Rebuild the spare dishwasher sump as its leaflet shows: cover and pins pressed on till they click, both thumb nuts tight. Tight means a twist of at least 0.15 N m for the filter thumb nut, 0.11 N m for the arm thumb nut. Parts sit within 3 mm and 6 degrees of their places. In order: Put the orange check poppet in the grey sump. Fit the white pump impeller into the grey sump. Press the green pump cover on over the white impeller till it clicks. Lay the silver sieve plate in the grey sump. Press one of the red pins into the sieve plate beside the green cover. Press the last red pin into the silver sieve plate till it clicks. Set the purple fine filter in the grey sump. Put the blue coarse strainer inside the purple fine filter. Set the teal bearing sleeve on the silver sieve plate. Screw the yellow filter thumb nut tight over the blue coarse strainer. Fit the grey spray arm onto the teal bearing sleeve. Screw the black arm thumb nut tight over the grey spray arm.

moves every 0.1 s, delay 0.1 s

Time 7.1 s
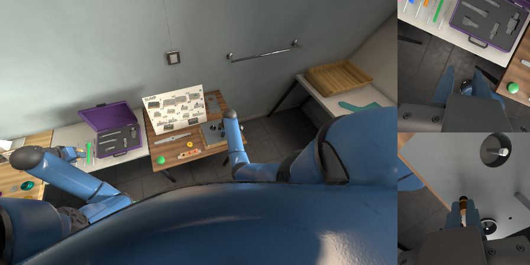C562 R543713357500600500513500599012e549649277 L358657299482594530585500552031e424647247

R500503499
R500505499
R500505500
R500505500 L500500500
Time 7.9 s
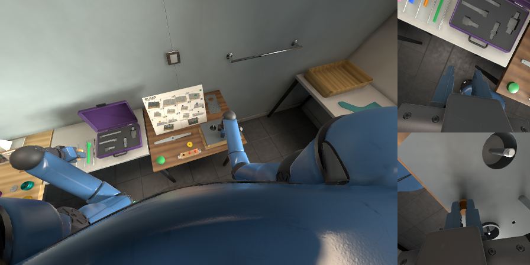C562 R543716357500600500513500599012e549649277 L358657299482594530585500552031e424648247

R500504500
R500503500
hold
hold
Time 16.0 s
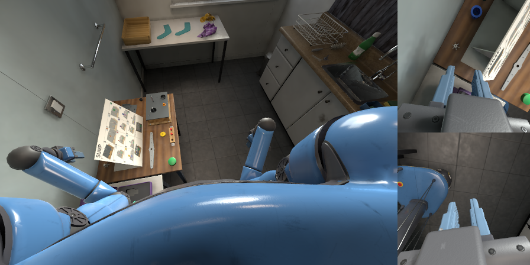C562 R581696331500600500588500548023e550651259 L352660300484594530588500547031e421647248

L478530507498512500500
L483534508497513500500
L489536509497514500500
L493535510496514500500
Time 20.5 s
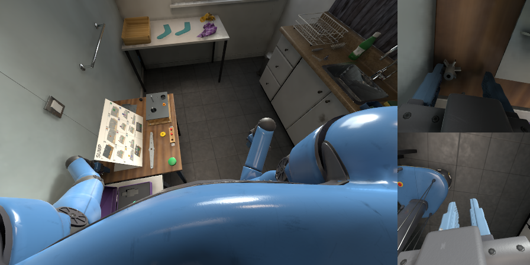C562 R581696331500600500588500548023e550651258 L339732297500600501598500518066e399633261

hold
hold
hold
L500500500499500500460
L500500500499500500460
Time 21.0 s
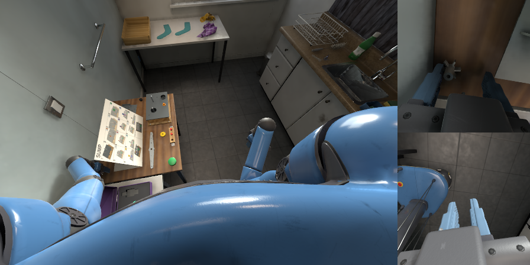C562 R581696331500600500588500548023e550651259 L339732297500600500598500518066e399633262

L500499500500500500460
hold
hold
L500500500500500500469
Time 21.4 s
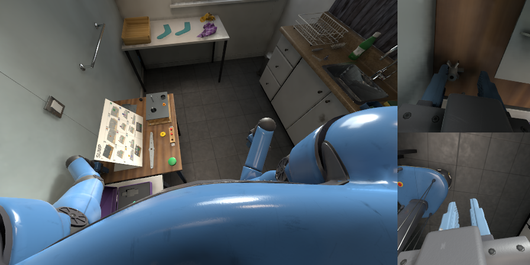C562 R581696331500600500588500548023e550651259 L339732297500600500598500518044e398633262

hold
hold
hold
hold
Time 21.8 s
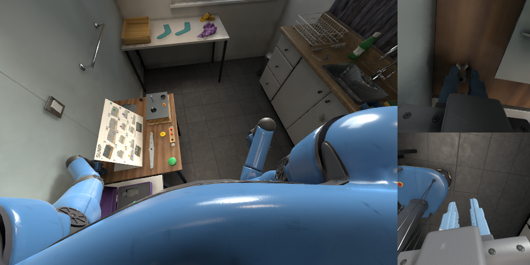C562 R581696331500600500588500548023e550651259 L339732298500600500598500518020e398633262

L500498499
L500496499
L500496500
hold
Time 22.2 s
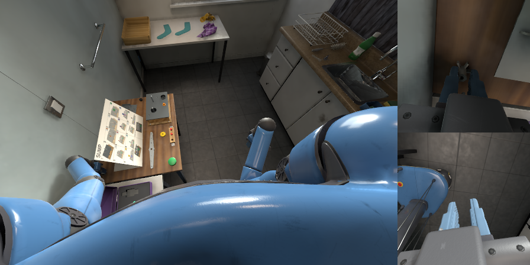C562 R581696331500600500588500548023e550651259 L339731297500600500598500518020e399634261

L500499500
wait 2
L500500500500500500480
hold
L500499500
hold
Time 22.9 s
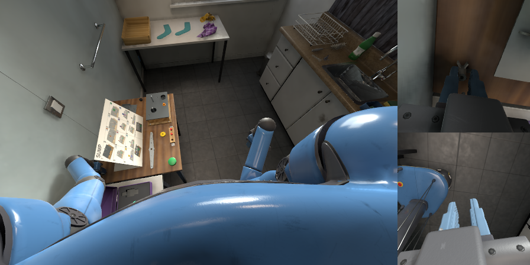C562 R581696331500600500588500548023e550651259 L339731297500600500598500518017e399634261

hold
hold
L500495500
L500487500
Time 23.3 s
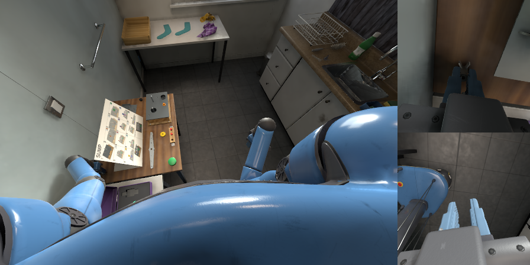C562 R581696331500600500588500548023e550651259 L339731297500600500598500518013e399634261

L501481500
L501478502
L502478505
L502478508
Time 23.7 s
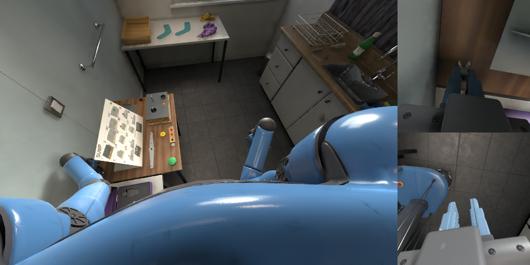C562 R581696331500600500588500548023e550651259 L339722298500600500598500518013e404637259

L503477510500500501500
L503476510
L503473509500500501500
L502470508501500502500
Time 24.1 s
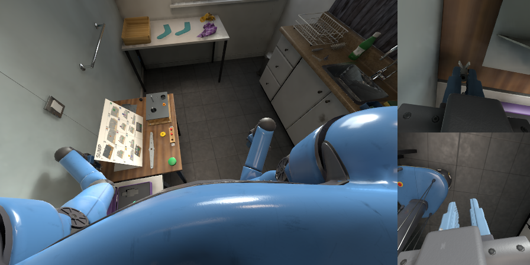C562 R581696331500600500588500548023e550651258 L341711302498600500598502518013e407639259

L501469506502500502500
L500468505502500501500
L499467505502501501500
L499467505503501501500
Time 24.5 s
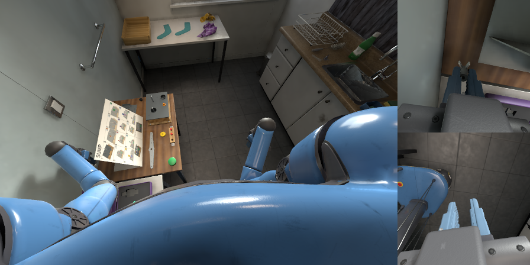C562 R581696331500600500588500548023e550651259 L341697305495600503598504518013e409640258

L501467504504500502500
L503465504504500503500
L506462504504500503500
L509458504505500504500
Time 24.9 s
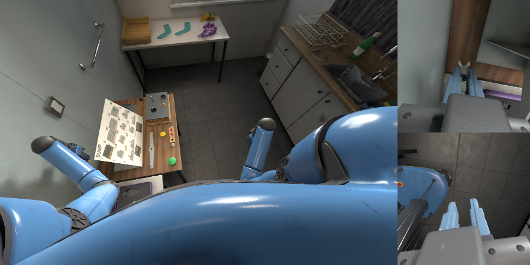C562 R581696331500600500588500548023e551651259 L342682307492599509598507517013e411641257

L513458504506500505500
L517461504506500505500
L521467504505501504500
L523472504505501504500
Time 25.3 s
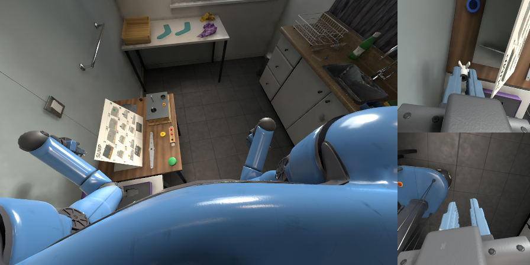C562 R581696331500600500588500548023e550651259 L348664309484597517597513518013e414643256

L526480504504500503500
L530487505504500502500
L533495504503500502500
L535500504502500501500
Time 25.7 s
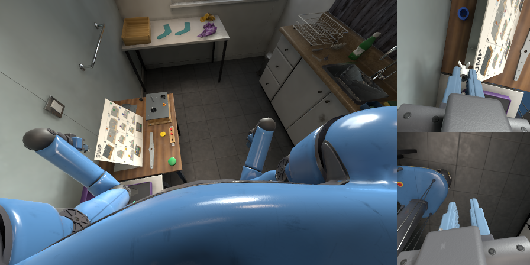C562 R581696331500600500588500548023e550651259 L361656311479595524597516519013e421645254

L537505504501501499500
L541509504
L547513504499501498500
L553516504498501496500
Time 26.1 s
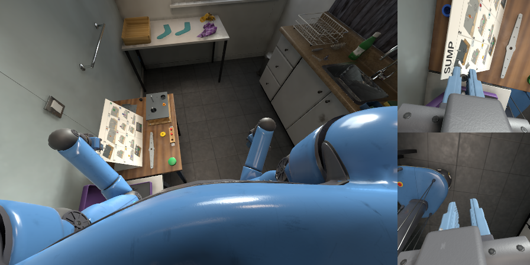C562 R581696331500600500588500548023e550651259 L378659312480595525597516518013e431649249

L557518505497502495500
L558520505496502495500
L558521505495501495500
L558520505495501495500
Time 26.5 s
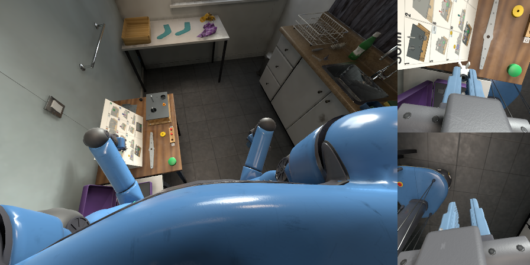C562 R581696331500600500588500548023e550651259 L404667314486597520598511515013e441651242

L558519506495501495500
L558519506495501495500
L558519507495501496500
L558518507495502496500
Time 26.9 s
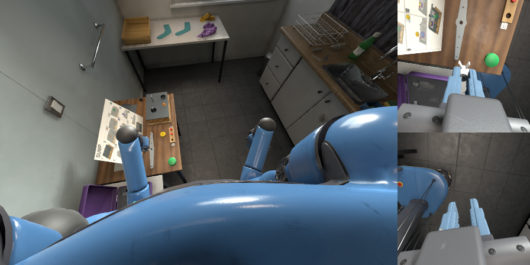C562 R581696331500600500588500548023e550651259 L429676317492599512599506514013e444651238

L559516508496501496500
L559515509496501496500
L559514510496501497500
L559514510497501497500
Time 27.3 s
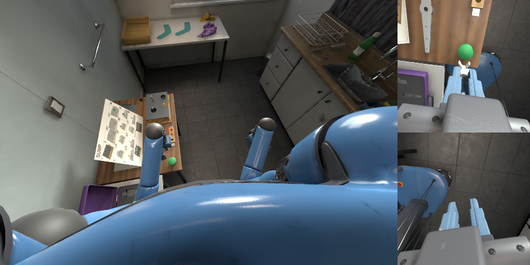C562 R581696331500600500588500548023e550651259 L455683320496600505599503511013e446651241

L559513510497501497500
L559512511
L559512511499501498500
L559512511499501498500
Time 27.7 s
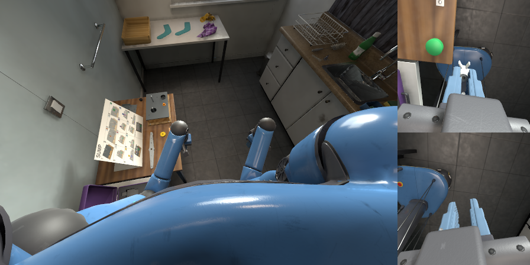C562 R581696331500600500588500548023e550651259 L481689324498600502599501510013e451649250

L559511512
L559511513499500499500
L558511512
L555510512500501499500
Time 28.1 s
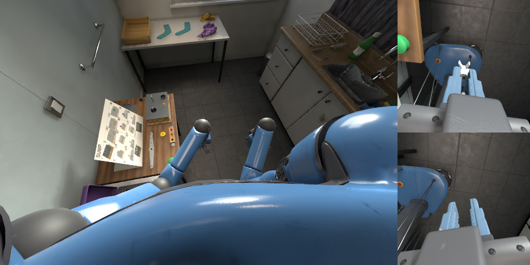C562 R581696331500600500588500548023e550651259 L507694329499600500600501510013e462645261

L545508510
L530505507
L516502504
L506500502
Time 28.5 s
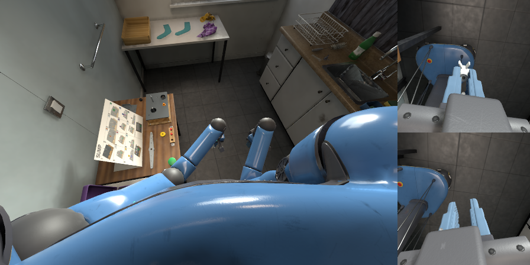C562 R581696331500600500588500548023e550651258 L524698332499600500600501509013e473639269

hold
hold
hold
B500499501
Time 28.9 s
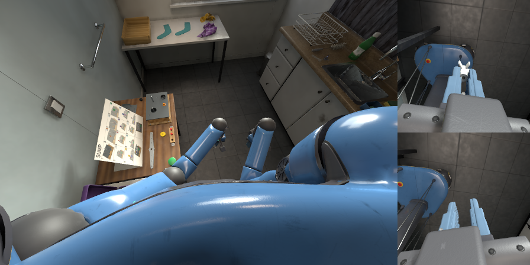C562 R581696331500600500588500548023e551651259 L525698332500600500600500509013e475638270

B502496504
B503491509
B505486514
B507482519
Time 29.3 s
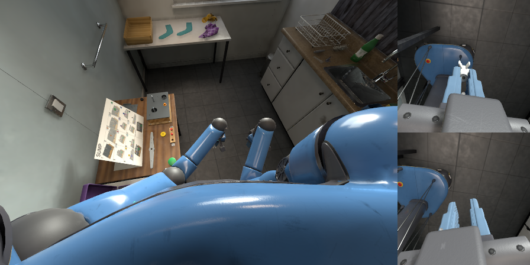C562 R581696331500600500588500548023e551651259 L525698333500600500600500509013e475638271

B509478524
B510473528
B511469532
B513466537
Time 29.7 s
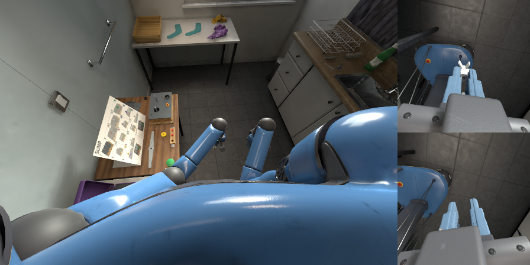C562 R581696331500600500588500548023e549651257 L525698332500600500600500509013e474638270

B515463541
B517459545
B518455548
B520452552
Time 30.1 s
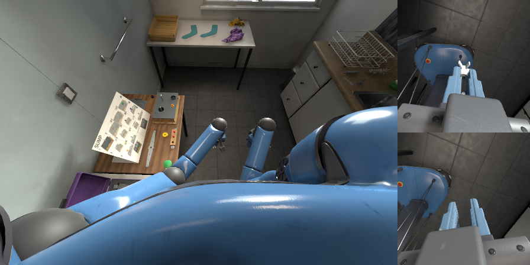C562 R581696331500600500588500548023e549651257 L525698333500600500600500509013e473638270

L501500501 B521449555
B522446558
B523444561
B525442563
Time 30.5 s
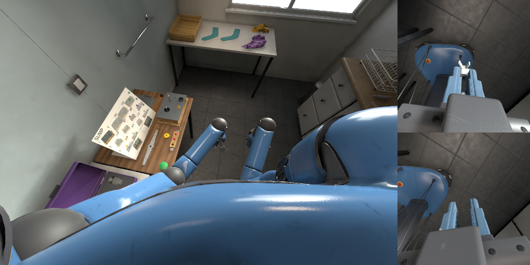C562 R581696331500600500588500548023e548651256 L525698333500600500600500509013e473638270

B526440566
B526438567
B527436569
B528435571
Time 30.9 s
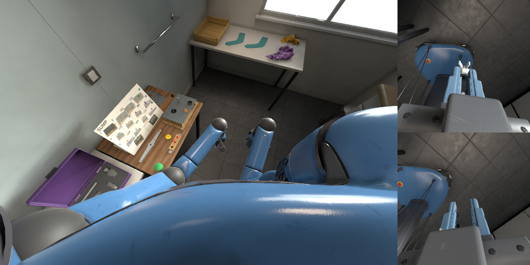C562 R581696331500600500588500548023e548651256 L525698333500600500600500509013e472638269

B528435572
B528434572
B529433573
B529433573
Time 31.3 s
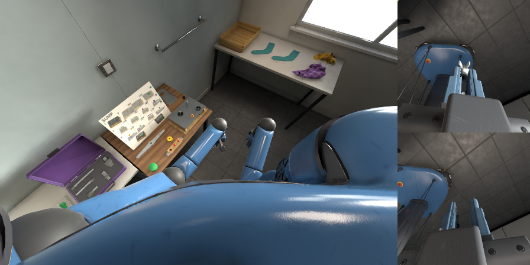C562 R581696331500600500588500548023e547651256 L525698333500600500600500509013e472638270

B529433573
B529433572
B528434571
B527436570
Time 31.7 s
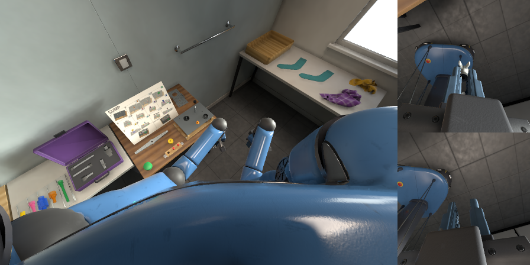C562 R581696331500600500588500548023e547651255 L525698333500600500600500509013e472638269

B527438569
B526439567
B525441565
B524442563
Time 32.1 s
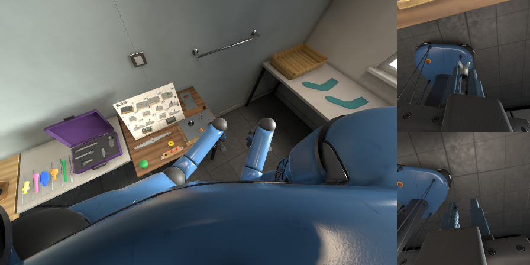C562 R581696331500600500588500548023e548651256 L525698332500600500600500509013e472638269

B523445560
B522447557
B520450553
B519453550
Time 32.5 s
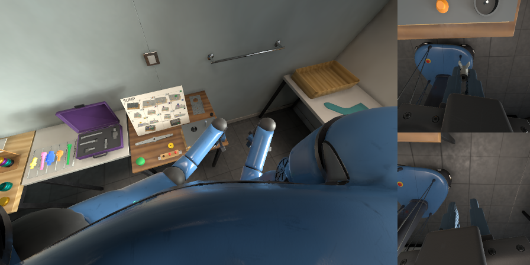C562 R580696331500600500588500548023e548651256 L525698332500600500600500509013e472638269

B517457547
B516460544
B514464539
B513467535
